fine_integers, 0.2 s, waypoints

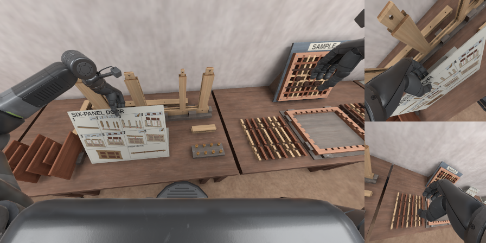R 371 -412 450, 0 -1 -100, 95 -30 1, 40, tips 15 19 124, 21 74 126, 4 75 126, -12 75 121, -28 77 109. L 418 288 249, -49 -5 -87, -87 6 49, 22, tips 15 -29 125, 21 -66 125, 4 -65 126, -13 -66 121, -28 -67 109. Base. Head 0 55. Camera 63 0 676, 57 0 -82, 0 -100 0
37088,-41201,44969,25229,18578,-19,4015,1482,1924,12432,2094,7407,12562,380,7470,12577,-1221,7476,12140,-2779,7659,10950,41815,28752,24852,18627,-19558,-4434,2156,1500,-2902,12456,2128,-6638,12524,415,-6479,12552,-1269,-6580,12143,-2800,-6726,10896,0,0,0,-13,9583

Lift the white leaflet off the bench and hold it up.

37097,-41195,44967,25229,18578,-21,4012,1489,1933,12433,2092,7478,12558,384,7524,12572,-1217,7426,12135,-2772,7632,10945,41819,28746,24861,18626,-19560,-4433,1376,1495,-3251,12454,2128,-6238,12524,415,-5979,12552,-1269,-6080,12143,-2800,-6226,10896,0,7,-1,-12,9578
